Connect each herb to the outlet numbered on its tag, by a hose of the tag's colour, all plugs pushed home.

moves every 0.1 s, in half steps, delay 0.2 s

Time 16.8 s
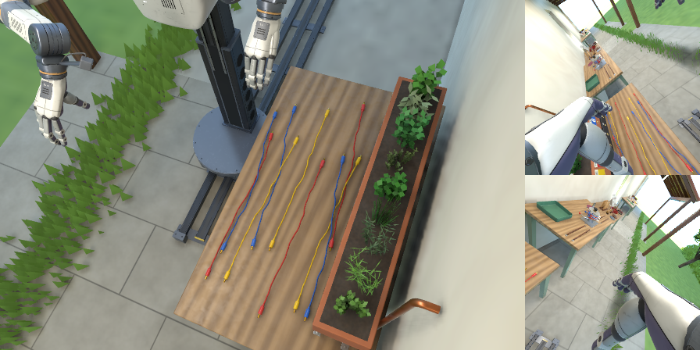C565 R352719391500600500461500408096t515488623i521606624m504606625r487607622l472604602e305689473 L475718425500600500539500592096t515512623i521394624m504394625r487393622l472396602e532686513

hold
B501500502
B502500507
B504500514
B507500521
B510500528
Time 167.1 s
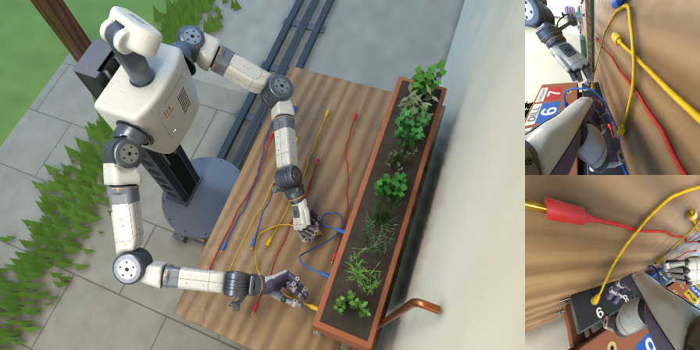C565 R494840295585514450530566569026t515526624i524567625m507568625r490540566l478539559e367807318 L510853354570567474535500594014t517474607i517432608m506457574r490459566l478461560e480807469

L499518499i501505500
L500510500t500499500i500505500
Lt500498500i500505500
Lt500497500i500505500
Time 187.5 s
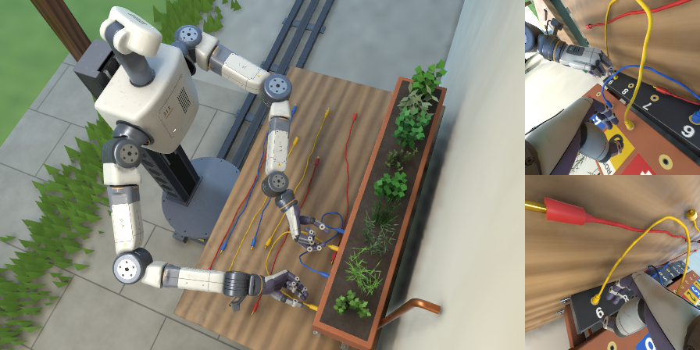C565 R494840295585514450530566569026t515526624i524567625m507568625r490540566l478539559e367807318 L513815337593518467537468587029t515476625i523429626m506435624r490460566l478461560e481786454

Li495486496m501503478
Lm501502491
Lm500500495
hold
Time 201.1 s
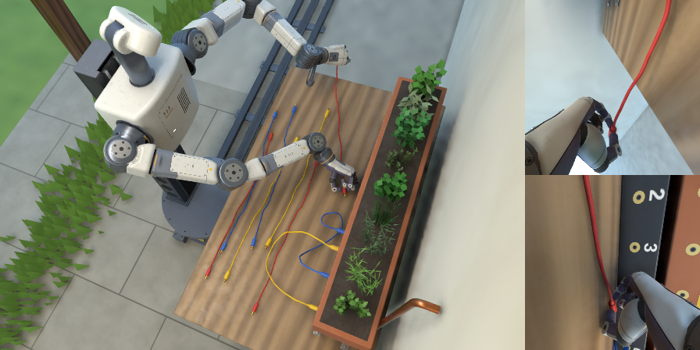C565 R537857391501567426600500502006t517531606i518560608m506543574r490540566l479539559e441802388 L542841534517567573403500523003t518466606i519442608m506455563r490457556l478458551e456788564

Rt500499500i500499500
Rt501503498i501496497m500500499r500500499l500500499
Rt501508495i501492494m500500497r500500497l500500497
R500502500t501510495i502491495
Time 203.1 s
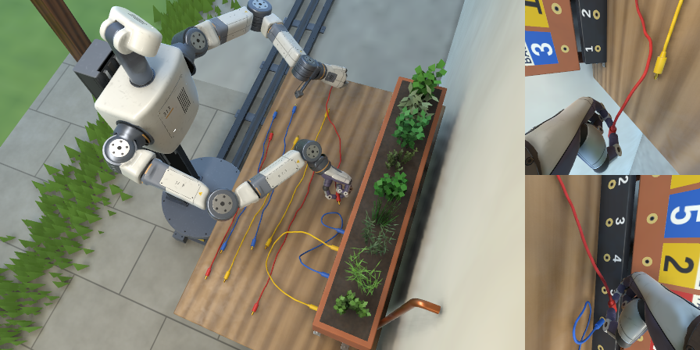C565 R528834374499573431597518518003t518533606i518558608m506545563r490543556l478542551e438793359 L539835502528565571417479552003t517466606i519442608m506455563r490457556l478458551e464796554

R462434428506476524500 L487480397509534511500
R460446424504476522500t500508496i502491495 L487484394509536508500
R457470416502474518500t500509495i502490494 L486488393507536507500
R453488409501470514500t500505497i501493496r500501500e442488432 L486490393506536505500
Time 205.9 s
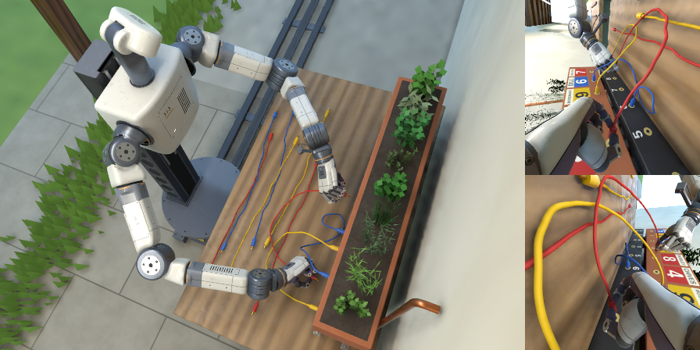C565 R504850314568567471539500592003t518533607i518558608m506545563r490543556l478542551e385806320 L532825375568567471539500592003t518467607i518442608m506455563r490457556l478458551e485805487

R525500490502496507500t501510495i502489494 L522500487500504500500
R529500488t500506497i501493497 L525500487500504500500
R526500489502500504500t500508496i502492496 L522502490
R516498491t500509495i502490495 L514500494500502500500
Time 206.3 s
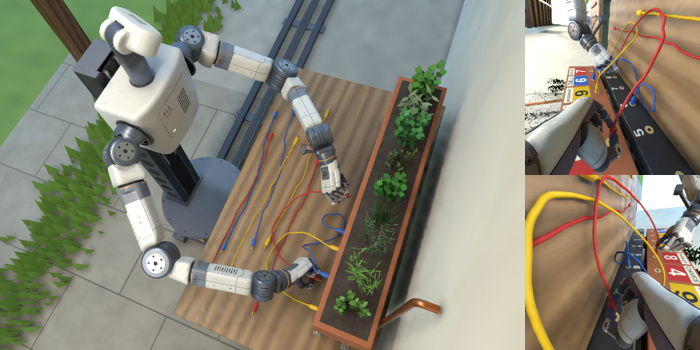C565 R508850313567569473537500593003t518533607i518558608m506545563r490543556l478542551e389806321 L535825374568567470541500591003t518467607i518442608m506455563r490457556l478458551e485804485

R508498494501500501500t501510495i502489494 L508500494
R505500494t501511494i502488493 L505502497
Rt501513493i503487492 L504502498
hold
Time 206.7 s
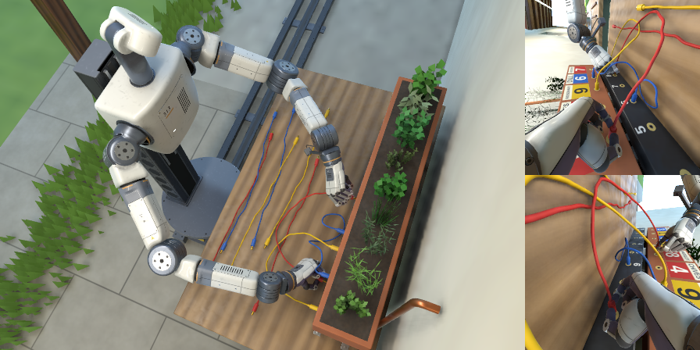C565 R510850312567569473537501593003t518533607i518558608m506545563r490543556l478542551e394806323 L538825373567567469542500591003t518467607i518442608m506455563r490457556l478458551e486802483

hold
Lt499495497i501507496
Lt500493496i502508495
L500500500t500492496i502509495
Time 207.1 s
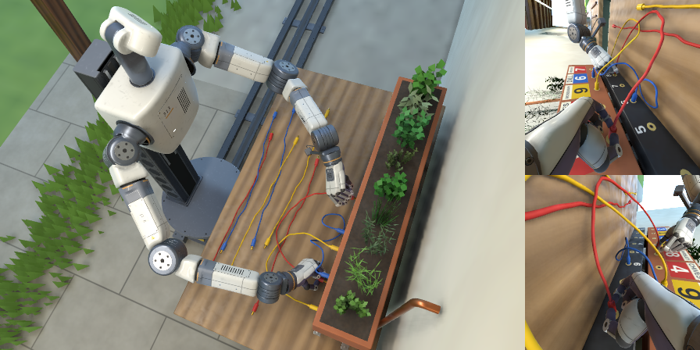C565 R511850312567569473537501593003t518533607i518557608m506545563r490543556l478542551e395806323 L538825373568567469542500591003t518467607i518442608m506455563r490457556l478458551e486802482

L495500503t500491495i502510494
L492502503t500492496i502509495
L490502502t500496498i501506497
hold
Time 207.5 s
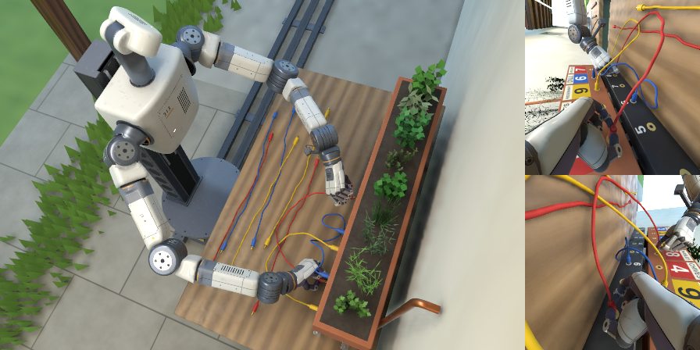C565 R511850312567569473537501593003t518533607i518557608m506545563r490543556l478542551e395806323 L537825373568567469542500591003t518467606i519442608m506455563r490457556l478458551e486802483

L498502496
L503502494
L503500494
L505500497
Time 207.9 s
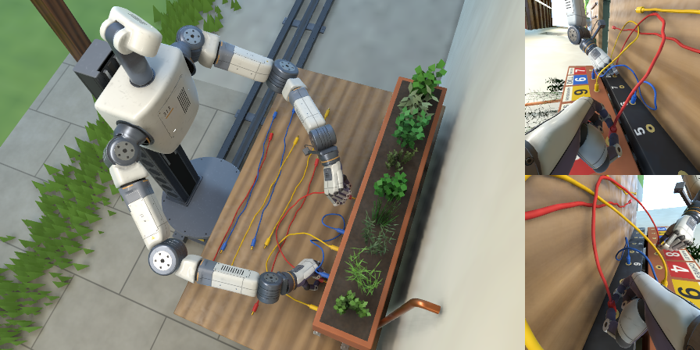C565 R511850312567569473537501593003t518533607i518557608m506545563r490543556l478542551e395806323 L536825373568567469542500591003t518467607i519442608m506455563r490457556l478458551e486803483

hold
L504500498
hold
hold
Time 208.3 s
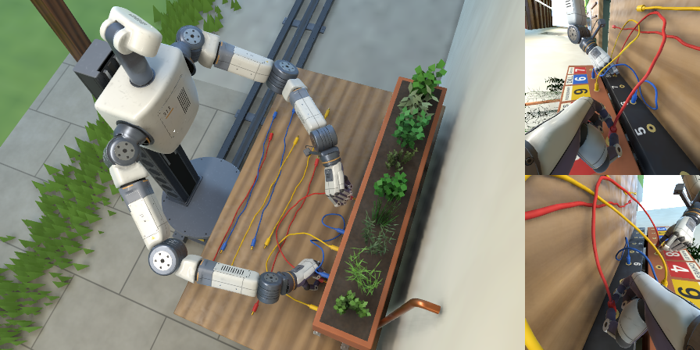C565 R511850312567569473537501593003t518533607i518557608m506545563r490543556l478542551e395806323 L537825372567567469542500591003t518467607i519442608m506455563r490457556l478458551e486803482

hold
hold
L501502499
L504502498
hold
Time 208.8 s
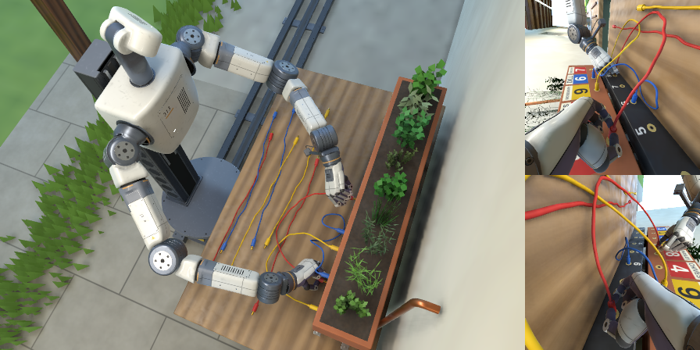C565 R511850312567569473537501593003t518533607i518557608m506545563r490543556l478542551e395806323 L537825372568567469542500591003t518467607i519442608m506455563r490457556l478458551e486803482

L503500497
L503500497
Lt499495497
Lt499494497i501507496
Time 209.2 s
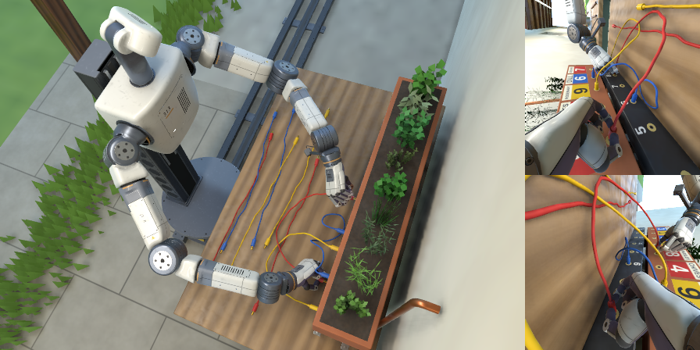C565 R511850312567569473537501593003t518533607i518557608m506545563r490543556l478542551e395806323 L538825372568567469542500591003t518467607i519442608m506455563r490457556l478458551e486802482

Lt499493496i501508495
Lt500491495i502510494
L497500500t499490495i502511494
L492500503i502512493
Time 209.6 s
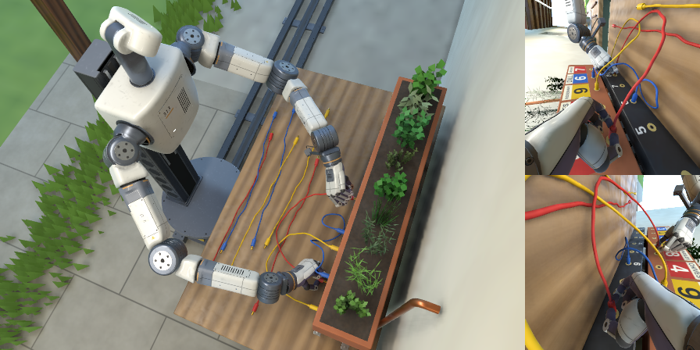C565 R511850312567569473537501593003t518533607i518557608m506545563r490543556l478542551e395806323 L538825372568567469542500591003t518467607i518442608m506455563r490457556l478458551e486802482

L492502503t500491495i502510494
L495500503t500495497i502507496
Lt500496498i501506497
L500498500
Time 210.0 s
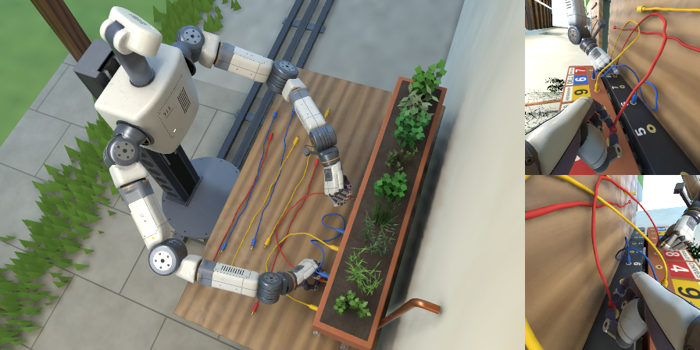C565 R511850312567569473537501593003t518533607i518557608m506545563r490543556l478542551e395806323 L536825373568567469542500591003t518467607i518442608m506455563r490457556l478458551e486803483

L503498497
L505498497
L505500497
L505502497
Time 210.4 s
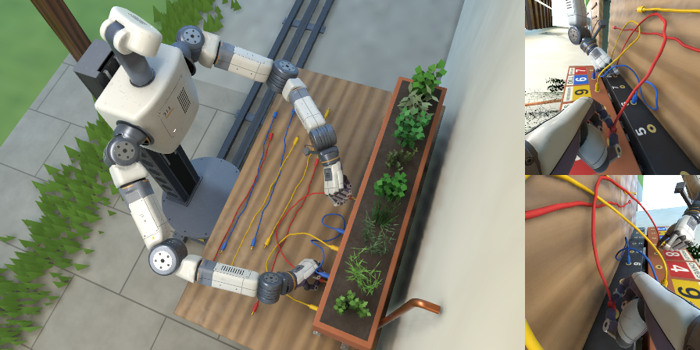C565 R511850312567569473537501593003t518533607i518557608m506545563r490543556l478542551e395806323 L536825373568567469542500591003t517467607i518442608m506455563r490457556l478458551e486803483

hold
hold
hold
hold
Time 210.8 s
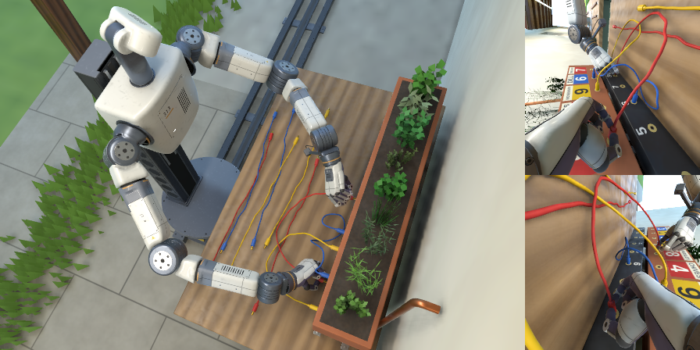C565 R511850312567569473537501593003t518533607i518557608m506545563r490543556l478542551e395806323 L537825372567567469542500591003t518467607i518442608m506455563r490457556l478458551e486802482

L503500500
L504500498
L505500497
L505502497t500495497i502507496
Lt500493496i502508495
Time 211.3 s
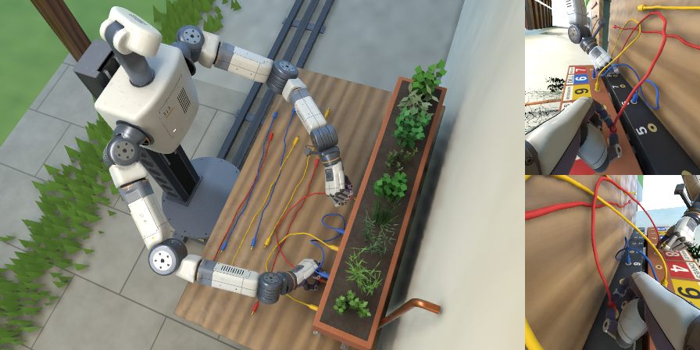C565 R511850312567569473537501593003t518533607i518557608m506545563r490543556l478542551e395806323 L537824372567567469542500591003t518467607i518442608m506455563r490457556l478458551e486802482

Lt500492496i502509495
Lt499491495i501510494
Lt499490495i501511494
Lt500489494
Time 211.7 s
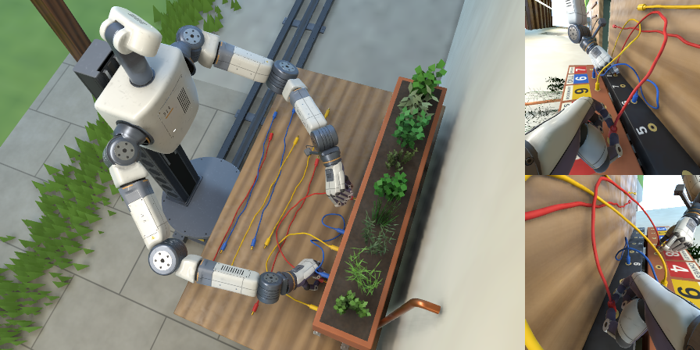C565 R511850312567569473537501593003t518533607i518557608m506545563r490543556l478542551e395805323 L537825372568567469542500591003t518467606i519442608m506455563r490457556l478458551e486802482

L501500501
R503500497 L497500503
L495502503
Lt500493496i502508495
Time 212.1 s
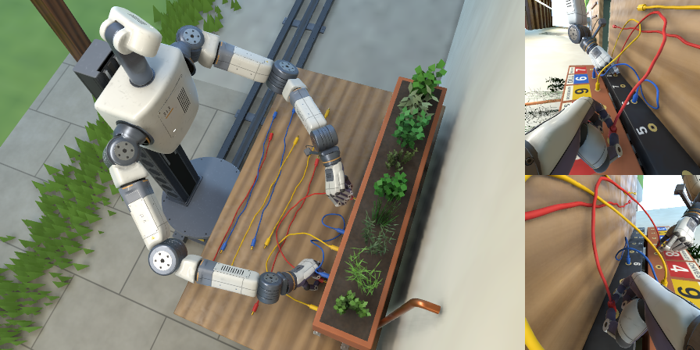C565 R511850312567569473537501593003t518533607i518557608m506545563r490543556l478542551e395805323 L537824372568567469542500591003t518467606i518442608m506455563r490457556l478458551e486802483

L497504503t499496498i501506497
L500504503
L504504501
L507500498
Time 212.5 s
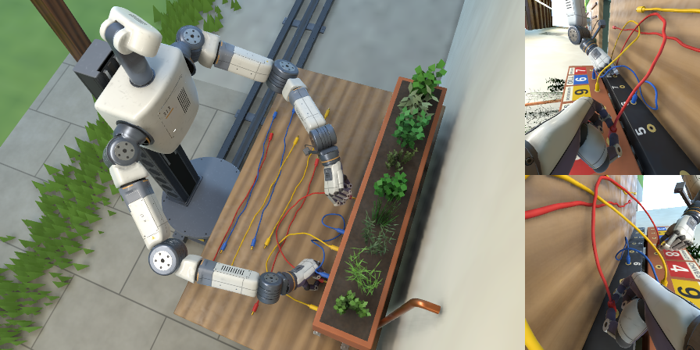C565 R511850312567569473537501593003t518533607i518557608m506545563r490543556l478542551e395805323 L536825373568567469542500591003t517467607i518442608m506455563r490457556l478458551e486803483

L505500497
L505500497
hold
hold
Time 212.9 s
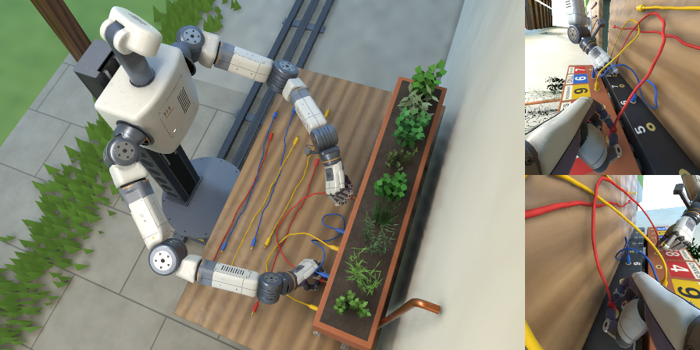C565 R511850312567569473537501593003t518533607i518557608m506545563r490543556l478542551e395805323 L537825373567567469542500591003t517467607i518442608m506455563r490457556l478458551e486803483

hold
R503500497 L504500498
R505500494 L506500500
L506500500t500495497
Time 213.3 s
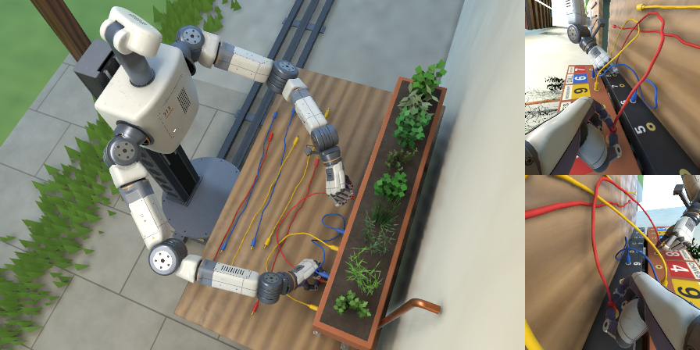C565 R511850312567569473537501593003t518533607i518557608m506545563r490543556l478542551e395805324 L538825373567567469542500591003t517467607i518442608m506455563r490457556l478458551e486803483

L506502500t500494497i502508496
Lt500493496i502509495
Lt500492495i502510494
Lt500491495i501511494
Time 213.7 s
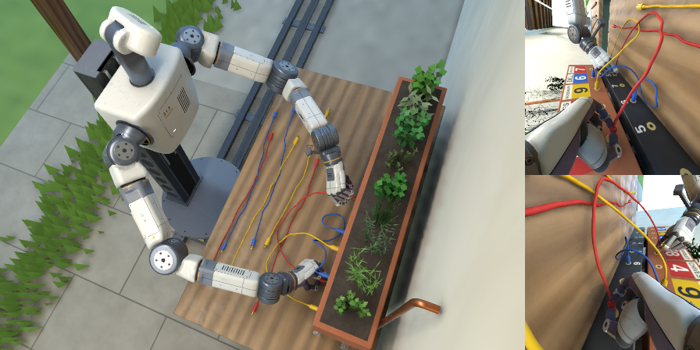C565 R511850311567569473537501593003t518533607i518557608m506545563r490543556l478542551e396805324 L538825373568567469542500591003t517467606i519442608m506455563r490457556l478458551e486802482

Rt500516491i503485490 Lt501487493i502514491l500500501
Rt502524484i505477483m500500501r500499501l500500501 Lt503478486i505522484m500500501r500500501
Rt503528480i506474479 Lt503474481i506525479
Rt503528479i506474478
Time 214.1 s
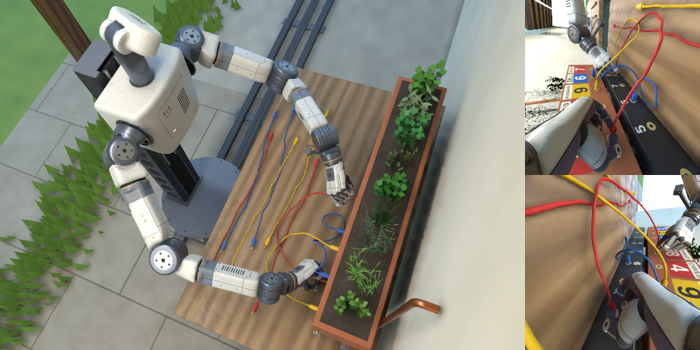C565 R511850311567569473537501593003t518533607i519557608m506545563r490543556l478542551e396805324 L538825373568567469542500591003t517466606i519442608m506455563r490457556l478458551e486802482

Rt503529479i506473478r500501499l501500499 Lt504472480i506527478r500500499
R507500493m500500499 L505502497t504473481m500500499l501500499
R509500492i506473477 L510502495
R511500491 L512502495
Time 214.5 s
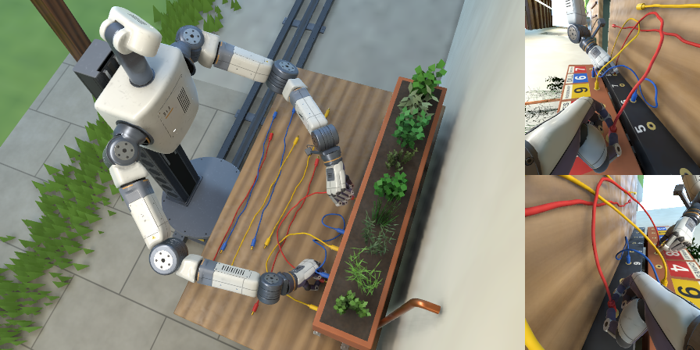C565 R511850311567569473537501593002t518534607i519558609m506545563r490543556l478542551e396805324 L538825373568567469542500591002t518466607i519442608m506455563r490457556l478458551e486802482

R512502489 L512504495
R512502489 L512504495
hold
hold
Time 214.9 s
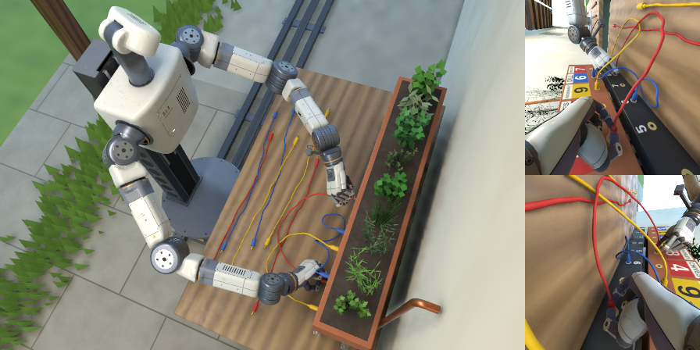C565 R512850311567569473537501593002t518534607i519558609m506545563r490543556l478542551e397805324 L538825372567567469542500591002t519466607i519442608m506455563r490457556l478458551e486802481

hold
L513504498
hold
hold
L515504498
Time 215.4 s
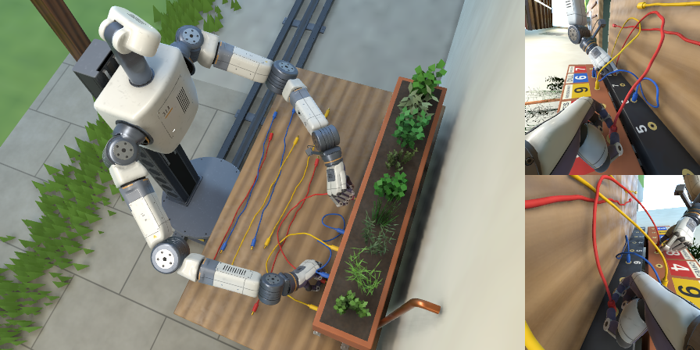C565 R512850311567568472537501593002t518534607i519558609m506545563r490543556l478542551e397805324 L538825372567567469542500591002t520466607i519442608m506455563r490457556l478458551e486802481

L518504498
hold
Lt501473479i506527479
hold
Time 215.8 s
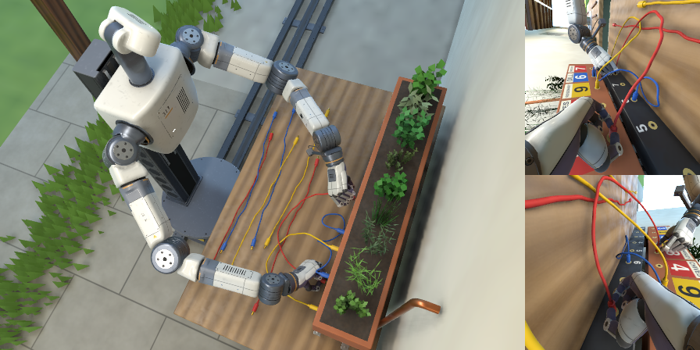C565 R512850311567569473537501593002t518534607i519558609m506545563r490543556l478542551e397805324 L539825372567567469542500591002t520466607i519442608m506455563r490457556l478458551e486802481

hold
hold
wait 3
R507500493 L506504500
R505500494 L500502503
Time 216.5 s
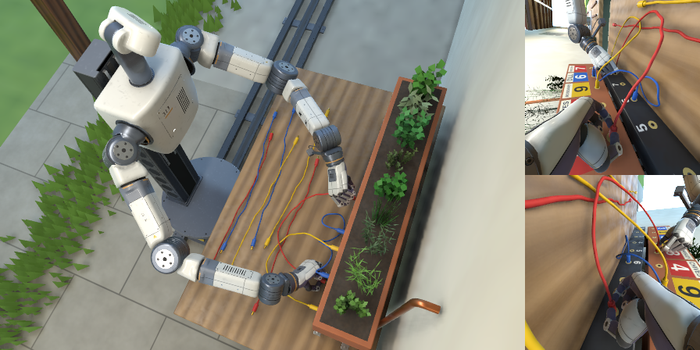C565 R512850311567569473537501593002t518534607i519558609m506545563r490543556l478542551e397805324 L539825372567567469542500591002t520466607i519442608m506455563r490457556l478458551e486802481

R503500497 L495502503
L492502503
R501500499 L493500502t502475481i506526479
Li506527477
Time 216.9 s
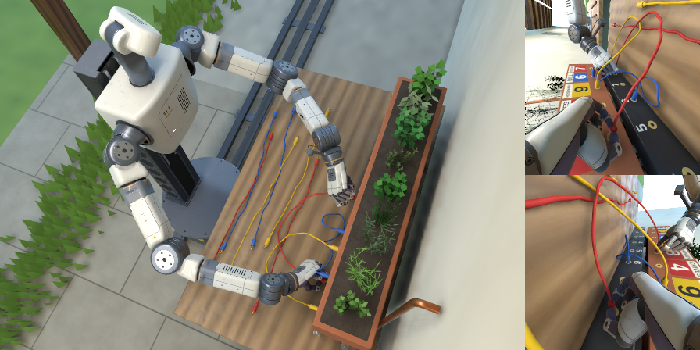C565 R512850311567569472537501593002t518534607i519558609m506545563r490543556l478542551e397805324 L539825372568567469542500591002t518465607i519442609m506455563r490457556l478458551e486802482

Lt503474480i506528476
hold
hold
L501500499
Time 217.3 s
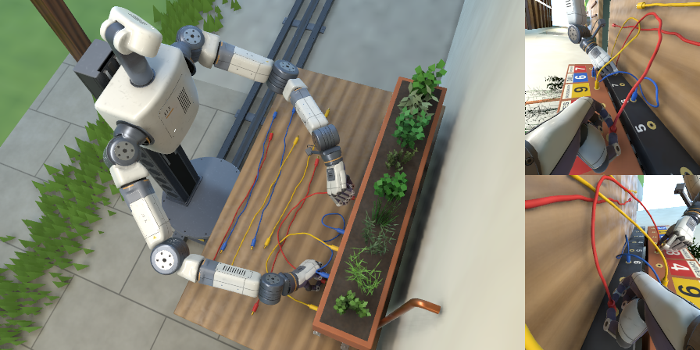C565 R512850311567569472537501593002t518534607i519558609m506545563r490543556l478542551e396806324 L538825373568567469542500591002t516465607i519441609m506455563r490457556l478458551e486802482

L504500498
Lt504476482i506527477
Rt503522485i505478484 L504500498t503481489i504522485
Rt501508496i502491496 Lt501493497i501508496
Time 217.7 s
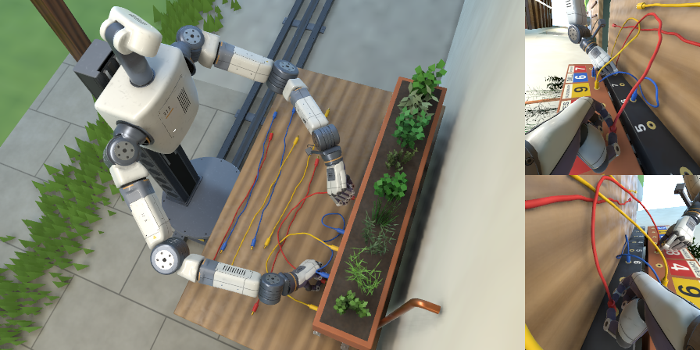C565 R512850311567569472537501593002t518534607i519558609m506545563r490543556l478542551e396806324 L539825373567567469542500591002t516465606i519441609m506455563r490457556l478458551e486802482

Rt500499500i500501500 L503500500t500501500i500499500
Rt500497500i500503500 Lt500503500i500496500
Rt500495500i499506499 Lt500505501i500494500
Rt499489501i498512499m500499505r500498504l500498504 Lt500512501i499489498m500501505r500502504l500501504
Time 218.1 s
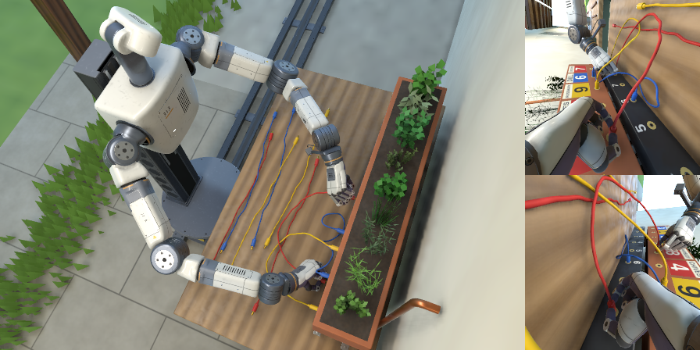C565 R512850311567569473537501593004t518533607i519558609m506545563r490543556l478542551e396805324 L539825373567567469542500591003t516466607i519441609m506455563r490457556l478458551e486802482

R497498497t499493500i498509499m500499506r500499503l500499503 L497498500t500508501i498492499m500502507r500501504l500501503
R483486501t500497499i499505499m500500506r500498507l501498506e479486484 L483484507t501504499i499496499m500502508r500502507l501502505
R468474503m500500506r500499504l501499504 L470468513t501499499m500500506l500500503
R459466504t500501499i500499500m500500505r500500504l500500503 L463460515i500501500m500499504r500500504l500500503
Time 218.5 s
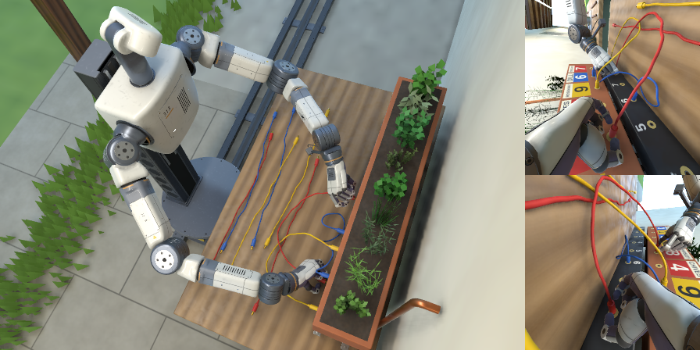C565 R512850311567569473537501593018t517524608i517569608m506544568r490542559l478540554e395805323 L538824373568567469542500591017t516476608i517430608m506457568r490458559l478459554e486802483

R461470505m500500504r500500502l500500502 L465462512m500499503r500500502l500500503
R478482504m500500502r500500502l500500502 L482478508r500500502l500500502
R493494502 L495494503
Rr500499502 Lr500500502l500501501
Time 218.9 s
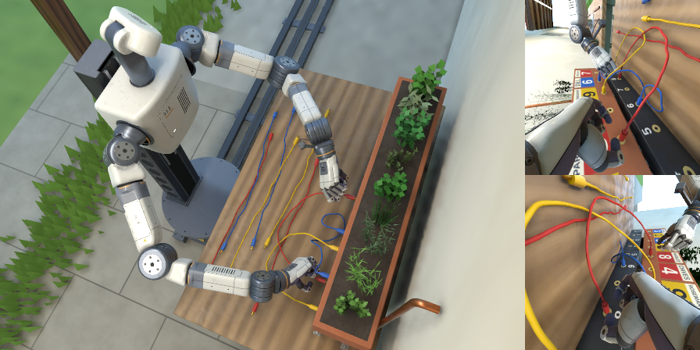C565 R505844312567569473537500593017t517525606i517569608m506544573r490541564l478540558e387802319 L532817376568567469542500591016t517475607i517431608m506457573r490459564l478460557e487801487

hold
hold
Ll501500501
Lt500502504i500496505m500500504
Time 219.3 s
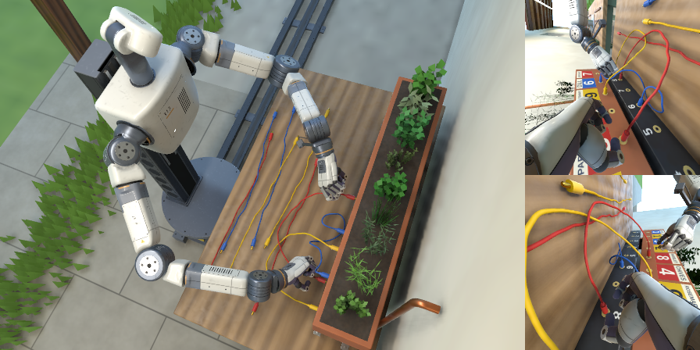C565 R504843312567570473537500593016t517525606i517568608m506544574r490540566l478539559e386802319 L531817376567567469542500591016t517475607i517431608m506457574r490459566l478461559e487801487

Lt501512513i500485514m499496522
Lt500525517i501472516m498473543
Lt500531512i506471510m499448544
Lt499525504i505483503m500445527
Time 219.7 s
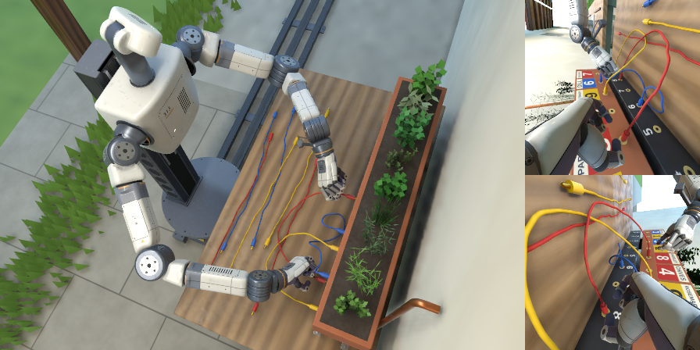C565 R504843312567570473537500593016t517525606i517568608m506544574r490540566l479539559e386802319 L531817376567567469542500591029t518482616i517420619m506456589r490459567l479461560e487801487

Lt498513499i505492499m502463507
Lt498505499m502483500
Lm501494499
hold
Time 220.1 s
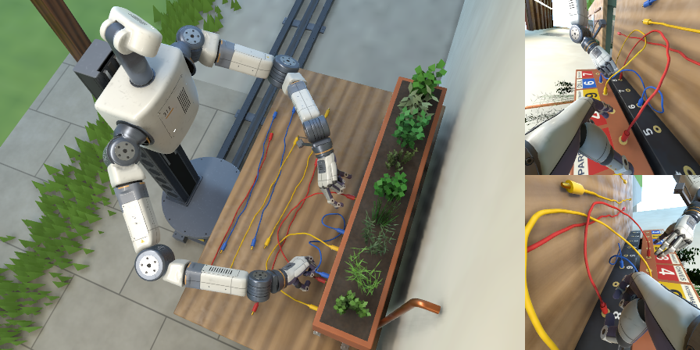C565 R504843312567570473537500593016t517525606i517568608m506544574r490540566l479539559e386802319 L531817376567567469542500591096t517511624i522397625m505400626r490459567l479461560e487801487

Rt500498504i500504505m500500504
Rt501489514i500515515m499504523
Rt500475517i502528516m498527543
Rt499468511i506530509m499552544
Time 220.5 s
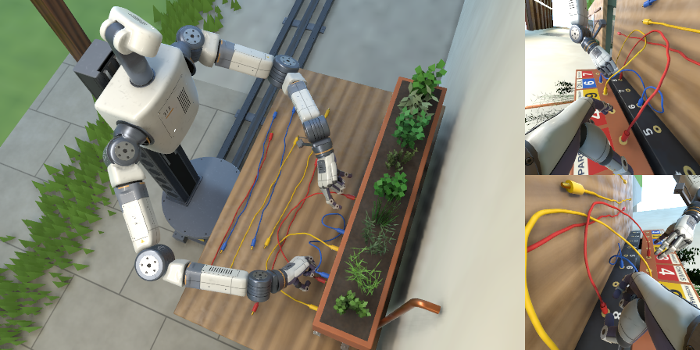C565 R504843312567570473537500593022t517522612i517574615m506543582r490540566l479539559e386802319 L531817376567567469542500591096t515512623i524395624m506394625r490459567l479461560e487801487

Ri505518502m499555526
Rt498488499i505508499m502537507
Rt499494499i502503499m502517500
Rt499497500
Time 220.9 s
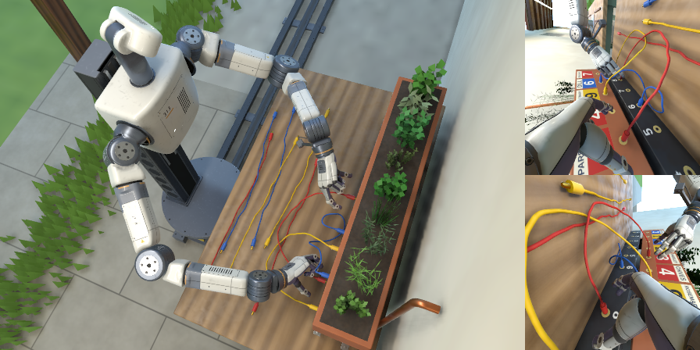C565 R504843312567570473537500593094t516492623i522604625m504596626r490540566l479539559e386802319 L531817376567567469542500591096t515512623i524395624m506394625r490459567l479461560e487801487

hold
hold
R499500501494498497500t500512502i500485502m500489500 L500500500501502496500t500487501i500511501m500511500e503492503
R500500503487496496500t500514502i500483502m500488500 L499500499504502490500t500486501i500512501m500512500
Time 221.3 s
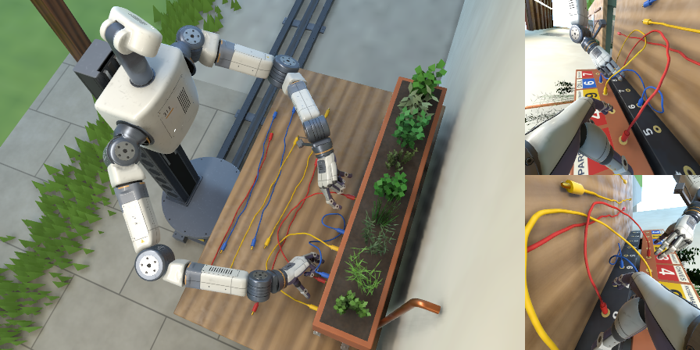C565 R504843312567570473537500593096t515488623i523606624m506606625r490540566l479539559e386802319 L531817376567567469542500591096t515512623i524395624m506394625r490459567l479461560e487801487

R499500504481496494500t500514501i500486501m500488500 L497500500508502485500t500487501i500512500m500512500
R499500504478496494500i500490500m500488500 L497502500509504481500i500510499m500512500
R497500503476496494500i500490499m500488500 L499502501507504480500i500511500m500512500
R499500504474494493500t500503498i500490500m500488500 L499504501507504480500t500498498i500512500m500512500
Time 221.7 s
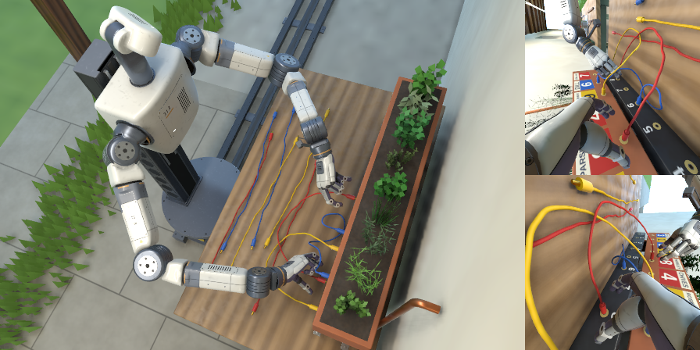C565 R504843313569565468535508593073t515503627i523589626m506593625r490540566l478539559e385802318 L531817376572563470543493590074t515497627i523409625m506407625r490459567l479461560e487800488

R499500504477494493500t500508499i500488500m500488500 L497504500509504481500t500491499i500513500m500512500
R499500504477494493500t500511500i500488500m500488500 L499502499510504480500t500489500i500512500m500512500
R497500503477496493500t500512500i500495500m500488500 L499502499510502480500t500488500i500511500m500512500
R499500504477496493500t500511500i500495500m500495500 L497502500507502480500t500489500i500505500m500505500
